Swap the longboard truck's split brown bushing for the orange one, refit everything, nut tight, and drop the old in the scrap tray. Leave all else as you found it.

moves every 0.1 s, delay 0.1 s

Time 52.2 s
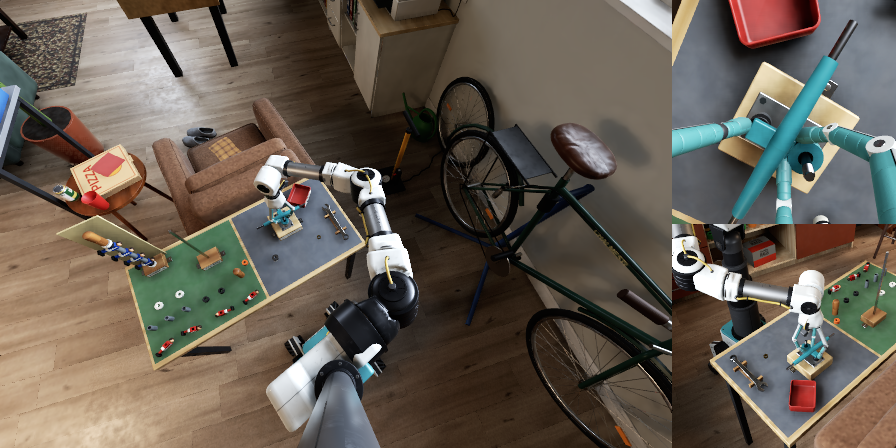C565 R437772383500600500551500414039t500458699i516509699m485509699e523681363

R501496498t500524495m528481486
R501491498
R500484498i473485488
R500478498e501488503
R500473498
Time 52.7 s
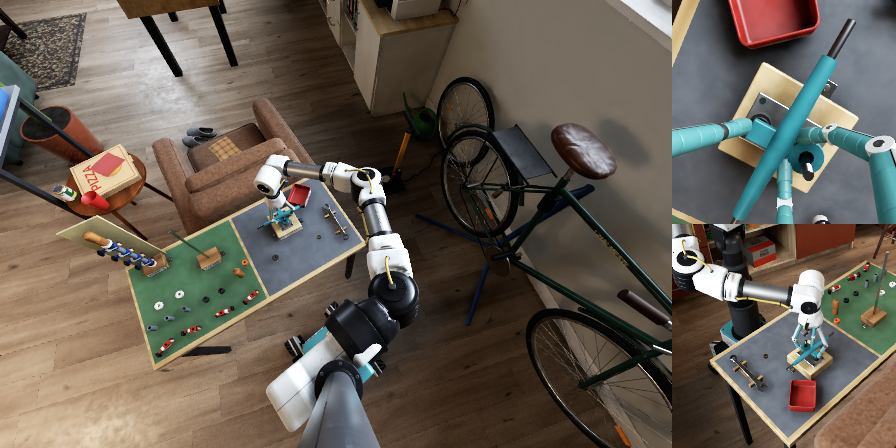C566 R438771382500600500551500414038t500459699i516508698m486509699e523681363

R500470498
R500471498
R500470498
R501471497
R503470494
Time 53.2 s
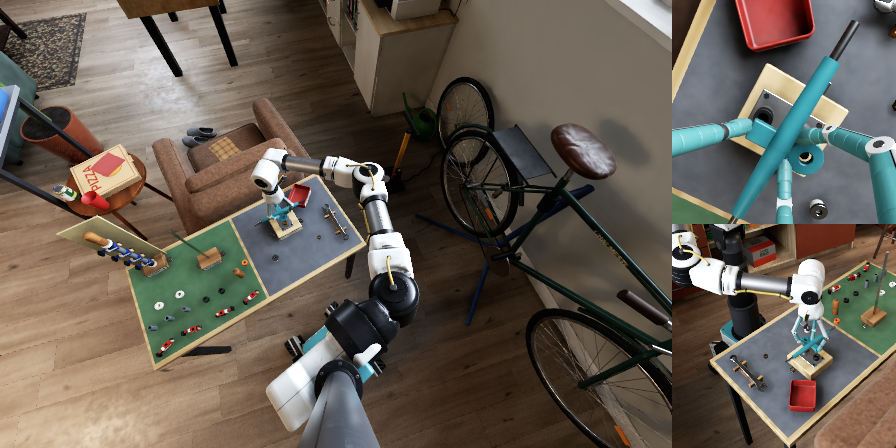C566 R437762382499600500551500414037t500459699i516509698m486509699e524676364

R506474489
R513481477i474484488m527480486
R520489465
R526499456501500500500
R528508452502500501500
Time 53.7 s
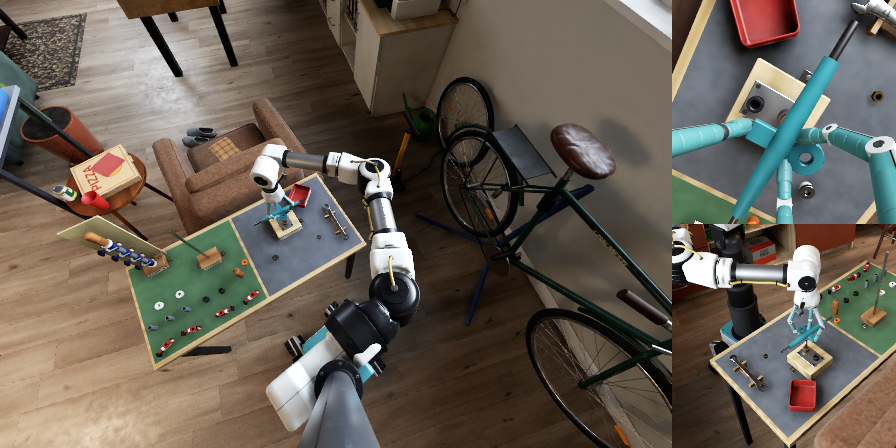C565 R441753377499600500551501414037t500459699i516509698m486509699e529672365

R528518453504500502500
R527527454506500504500
R525533457508500505500
R524537458509500506500
R523539460510500506500
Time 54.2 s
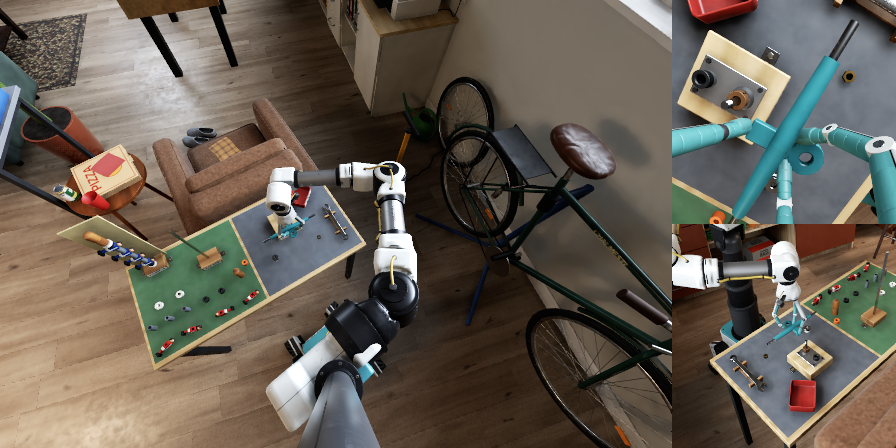C565 R451761360496600507551508414037t500459699i515509698m486509699e541676364

R523539460509499506500
R521539463509499506500t500525495i475484489m527479486e517516493
R518538467508500506500
R513532476
R507525485
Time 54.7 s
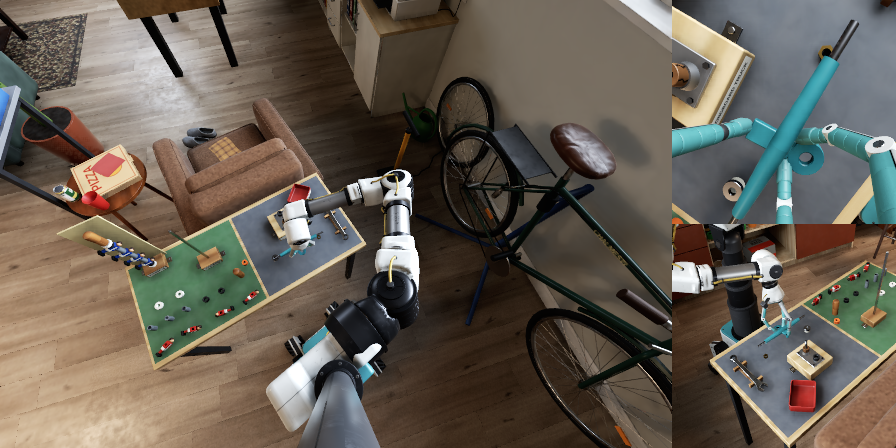C565 R459777347488597520550523417037t500459699i516509698m486509699e548682361

R503515493501500501500
hold
R500502498
Ri475483489m526478486
R500499499501500500500
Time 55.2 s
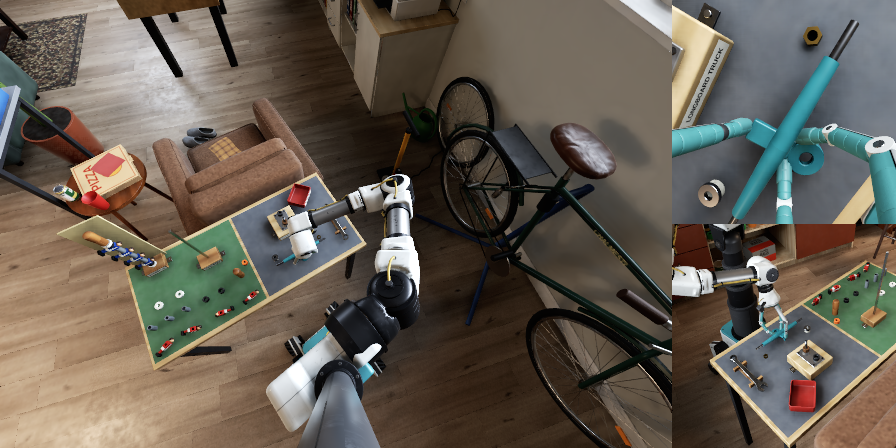C565 R460784344486597522549526417037t500459699i516509698m486509699e549686360

hold
hold
hold
R500502498
R500506499
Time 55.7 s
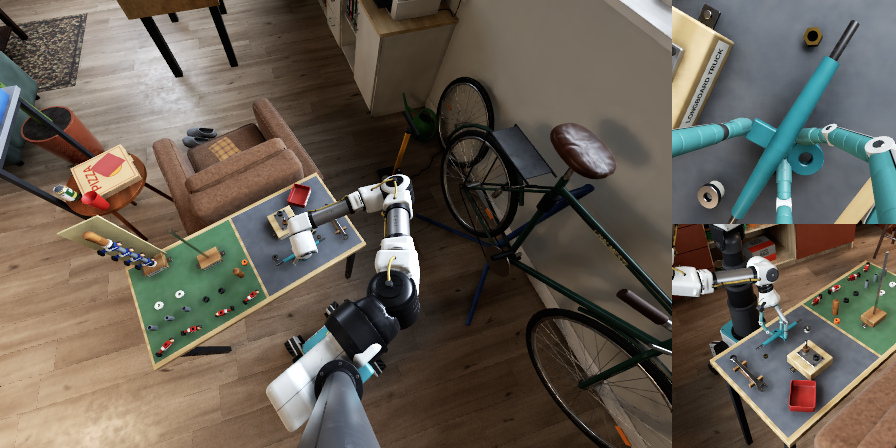C565 R460784344486596523549527417037t500459699i515509698m485508699e548686360

R500509499
R500508499
R500505498
R500502498
hold
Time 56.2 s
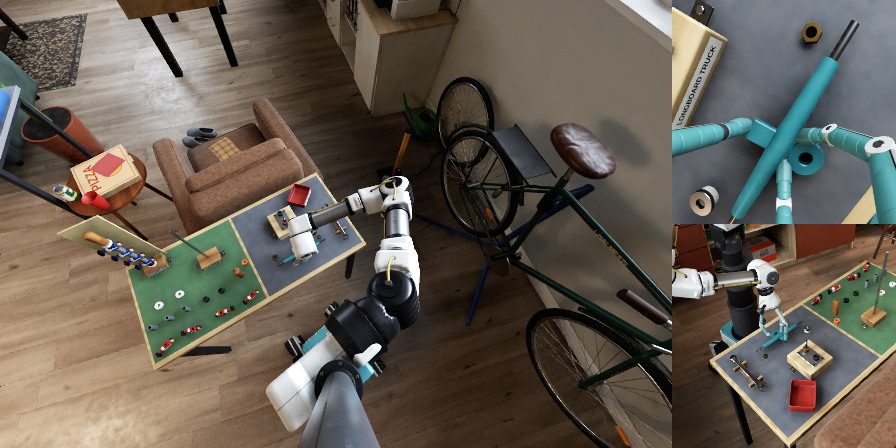C565 R461787344486596523549527417037t500459699i515509698m485508699e548688360

hold
Ri477483489m526478486
hold
R499499499t500519496i482487492m520483490
Rt500506499i494496498m507494497
Rt500499500i500501500m499500500
Rt500499500i501501500m499501500
Rt500499500i501501500m499501500
Rt500498500i502501500m498501500
Rt500495500i507504500m493503500
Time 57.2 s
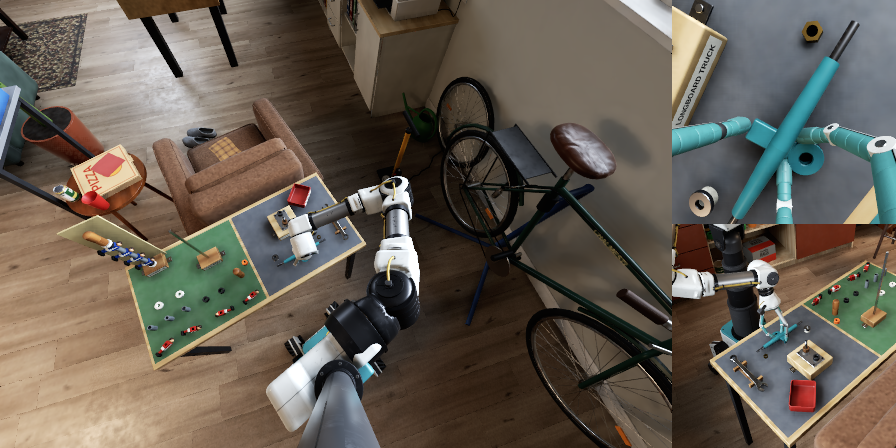C565 R460788344486596523549527417042t500457699i517510699m484510699e548688360

Rt500491501i519510501m482509500
Rt500494501i523513500m476513499
Rt500498500i513507500m486508499
Rt500502500i502502500m497502500
Rt500503500
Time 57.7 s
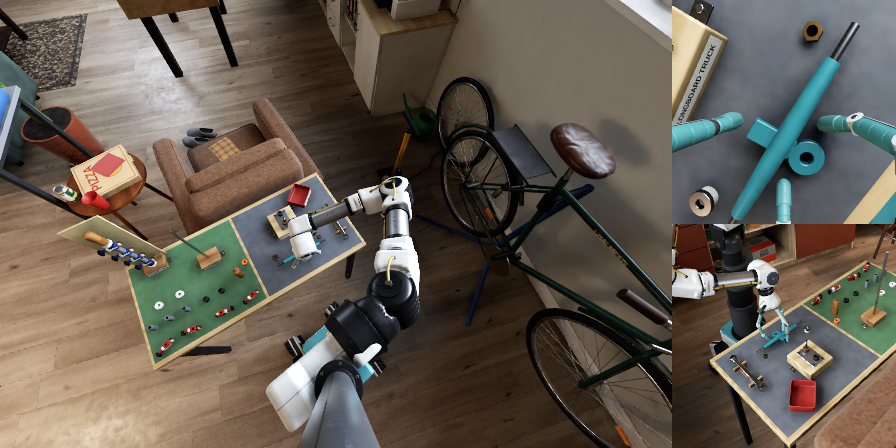C565 R460788344486596523549527417082t500449699i539522699m461522699e548688360

R501497498t500504500
R502491497t500504500i499499500
R502481496500498500500t500504500
R500468498500493498500t500504500
R497458505499486495500t500503500
